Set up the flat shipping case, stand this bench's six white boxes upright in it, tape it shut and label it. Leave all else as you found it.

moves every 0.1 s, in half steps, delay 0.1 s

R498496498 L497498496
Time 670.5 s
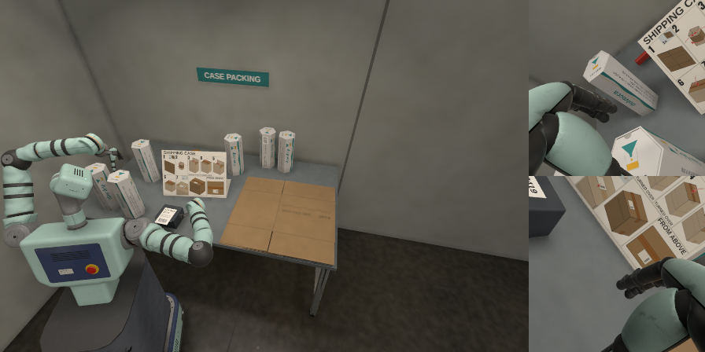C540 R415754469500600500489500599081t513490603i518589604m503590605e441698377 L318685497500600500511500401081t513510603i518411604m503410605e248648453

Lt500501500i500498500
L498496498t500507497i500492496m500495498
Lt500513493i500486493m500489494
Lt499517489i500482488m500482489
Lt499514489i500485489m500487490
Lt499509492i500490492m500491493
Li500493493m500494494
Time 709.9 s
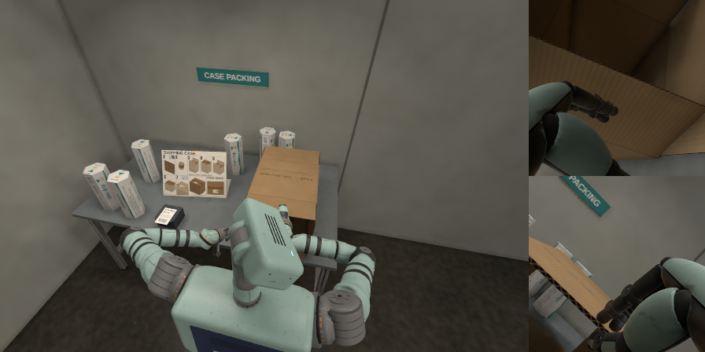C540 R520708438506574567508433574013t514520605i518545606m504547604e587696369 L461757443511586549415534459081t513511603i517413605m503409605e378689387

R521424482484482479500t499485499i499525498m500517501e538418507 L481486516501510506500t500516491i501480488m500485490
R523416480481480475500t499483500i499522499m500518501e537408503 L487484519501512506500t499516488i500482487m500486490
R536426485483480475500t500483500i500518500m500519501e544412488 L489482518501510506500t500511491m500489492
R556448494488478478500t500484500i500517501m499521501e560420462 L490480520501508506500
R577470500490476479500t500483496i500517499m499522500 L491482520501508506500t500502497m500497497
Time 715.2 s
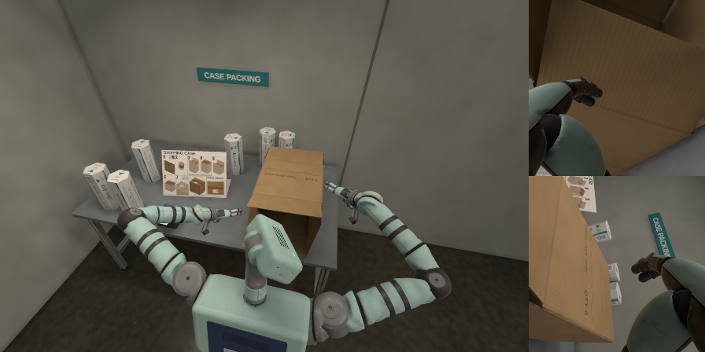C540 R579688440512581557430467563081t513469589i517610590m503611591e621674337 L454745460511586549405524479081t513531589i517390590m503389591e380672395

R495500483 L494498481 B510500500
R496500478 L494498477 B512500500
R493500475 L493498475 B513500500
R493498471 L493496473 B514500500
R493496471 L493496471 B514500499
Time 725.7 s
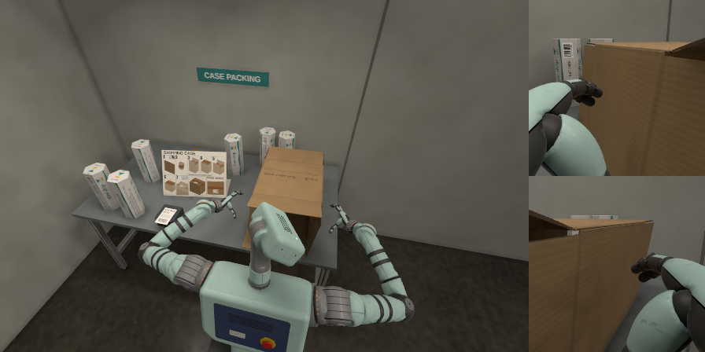C540 R580739455428560535519469593081t513469589i517610590m503611591e617739350 L470739477580560503480531407081t513531589i517390590m503389591e383735402

R496542586524498500500 L527542580522500490500
R495538582525498502500 L524538577524500489500
R495538580524500500500 L524538575523500492500
R494538578524500500500 L526538573521500492500
R491534571520500500500 L528536564519500492500
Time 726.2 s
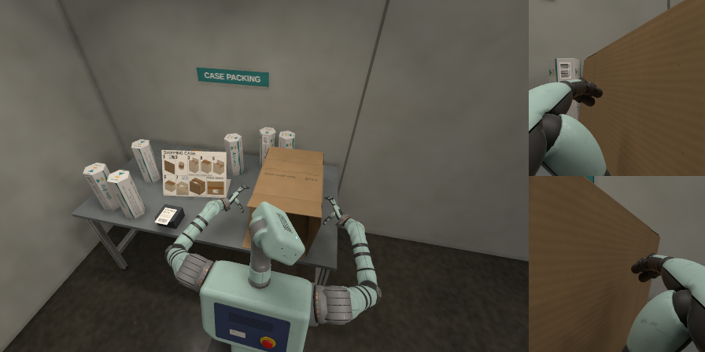C540 R579750479427551545516449584081t513469589i517610590m503611591e597751370 L477750499585551512482551416081t513531589i517390590m503389591e407751410

R482520544512500500500 L527522536513500494500
R477506517 L525504505
R476496502502502500500 L523494492
R476494500 L523494492
R476496502 L523498494
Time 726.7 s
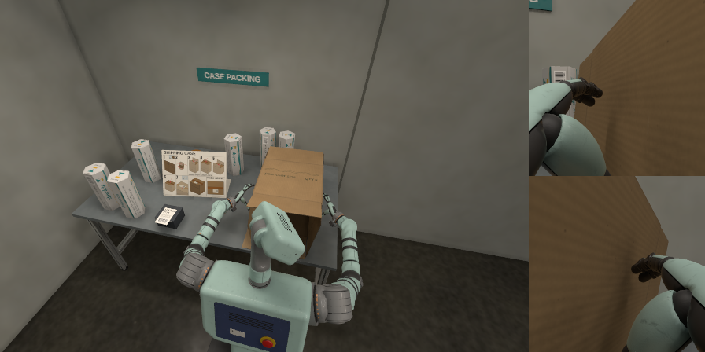C540 R574754487426547549516442580081t513469589i517610590m503611591e590752377 L484754506587546515483557420081t513531589i517390590m503389591e418754413

R476492504498500500500 L523492494498500500500
R484460499493498505500i503498502 L517460495489502498500t502500501
R490424492486494511500i504496504 L509422492480504493500i502501500
R492408487480492514500i505495504 L506406489474506493500t506500501
R494408487477490519500i506494505 L504408489470508491500t508500501i504501501
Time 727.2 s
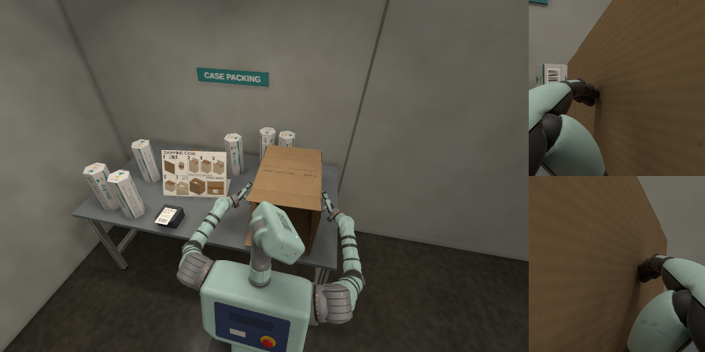C540 R571744488423546544519451585081t511469589i513613587m502611591e597746377 L488744505588546508483549415081t507531588i515389589m503389591e411746417

R494412489475490521500t503500500i506494505 L504412489468508490500t509500501
R492416489473492521500i507494505 L504416491468506490500t509500501i505501502
R492420487473494521500i507493506 L506420491468504490500t509500501i505502502
R492424487475494521500t503500501i507493506 L506422489465504488500i505502502
R492428487475494521500i508492506m501500501 L506426489465504488500t508500501
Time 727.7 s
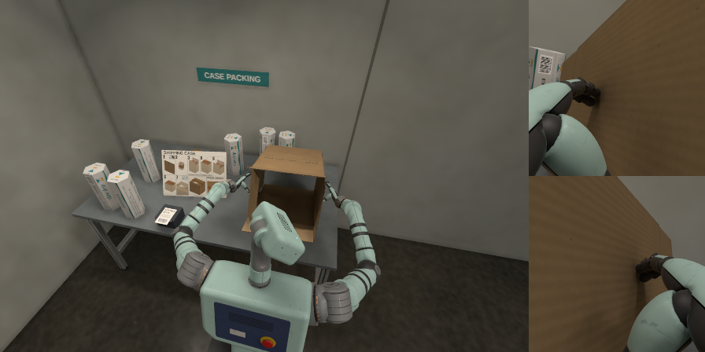C540 R571722485412537529522478595081t512469588i515612588m503611590e607731379 L487722502592538489480522405081t512531588i517389589m503389591e404729424

R492430487476496523500t503500501i508492506 L506430489468502490500
R492436487476498523500i508491507m501499501 L506436489468500490500i503503502
R490442488476498523500 L506442489466500490500
R490446488476498523500i506491506 L506448489466500490500i502503502
R490450488476500523500 L508452488466498490500t504499501
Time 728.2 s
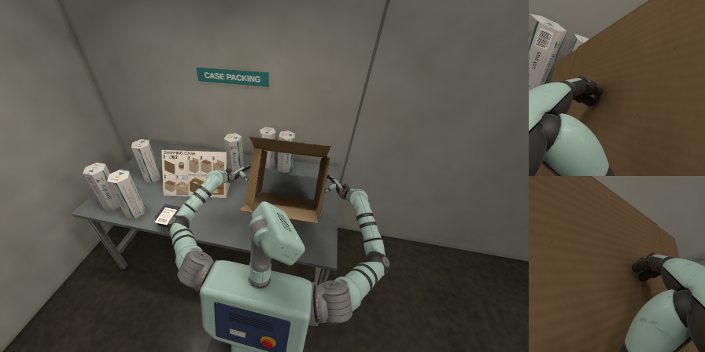C540 R571706482405523521523507597081t514468589i519611589m504611591e611720380 L487706500595523477478493403081t515532589i519389589m503389590e403717428

R491456485476502523500 L508458488466496490500
R491462485476502523500t499501501 L508462486468496490500t503499501i501503502
R490468488476502523500i503492505m500498501 L506468487466496490500t502499501i500503502
R490472488476504523500 L506474487466494492500t501499501m501501501
R492478487475504521500t499501500i501493504 L506480487466494492500t501499501i499502502m501501502
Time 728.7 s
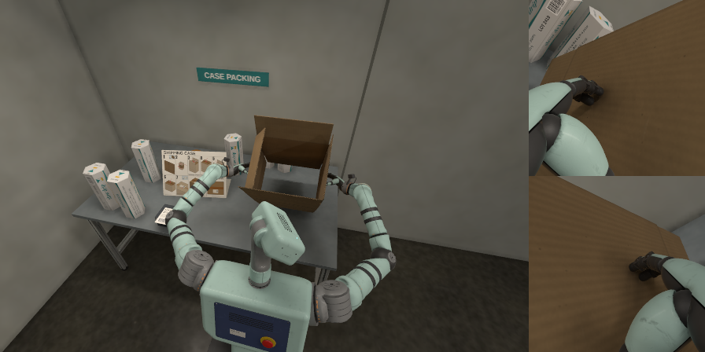C540 R571697479403507521522536591081t514469589i521609590m504612590e614713379 L487696498597506476480464409081t515532589i520390590m503388589e401710428

R492482487475504521500t498501501 L506484487466494492500t500499501m501502502
R492488487475508521500m500497502 L506490487468492492500
R492496487475508521500t498501501i500495503 L506494489468492494500i499501501m501503503
R494500487476508523500i499497502m500496502 L506500487466492494500t500499501i498501500
R494506487475508521500m500496503 L506508487466490494500i499499499m501504503
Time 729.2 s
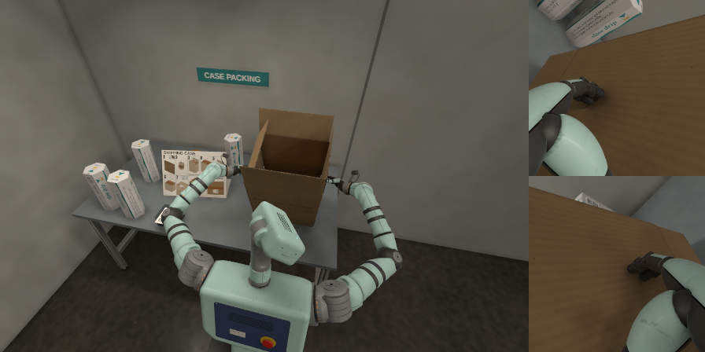C540 R571695477405494530520561577081t512469589i521607592m503613589e617709375 L487694496598493483483439423081t514531589i519392591m504387590e398705427

R494512487475510521500i498498502m500495503 L506512487468490494500t500499501
R492516487475510521500i498499501m501494504 L506516487468490494500t500499501m500505503
R492518489479508516500i497500500m501493504 L506518489473492495500i500499499
R492516491482506513500t501500499i497500500m501492505 L504520489479494496500t499499501m499506504
R493518493490504510500t501499499i497501499m501491505 L505520493485496497500m498507504
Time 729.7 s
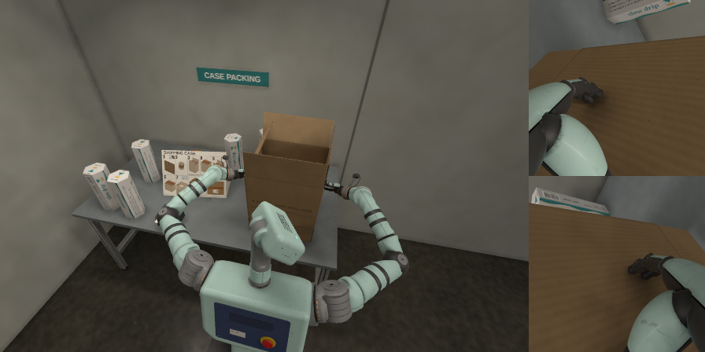C540 R571700475410487542516579559081t512469589i519607592m504614588e620707371 L487700495599486496487420441081t514531589i518390590m505387590e395704425

R499516494i498502499m500490506 L499518496
R534506488 L464506505m498507504
R568494481i500502499m498491506 L431494513
R554492484i501501499m499501500 L445494508t499500499m500499499
Ri501501499m500505497 L480496502t500501499m501496498
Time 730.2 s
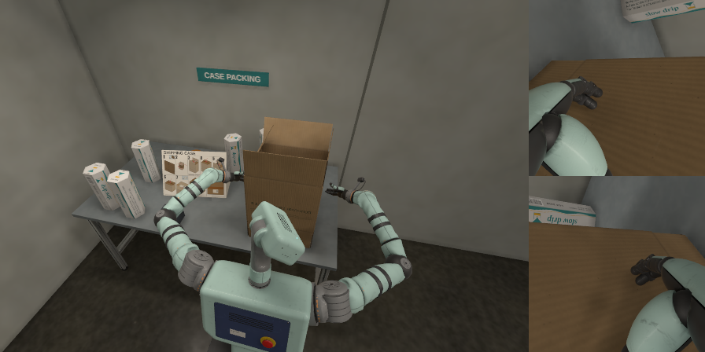C540 R580703472411486544514582556081t513469589i517609591m504605594e622708367 L478703497599485498487418445081t513530590i518390590m503394593e391705422

Lt500501499
Rm500504497
R499496494m500502499 Lm500499499
R490496479
R484496466
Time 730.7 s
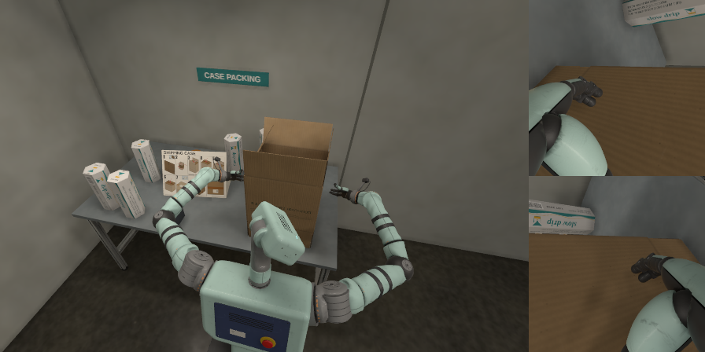C540 R581703471411485543514582556081t513469589i518610590m504611591e623708365 L477703497599485498486418445081t513531589i518390590m504390591e391705422

R487496474
hold
hold
hold
hold
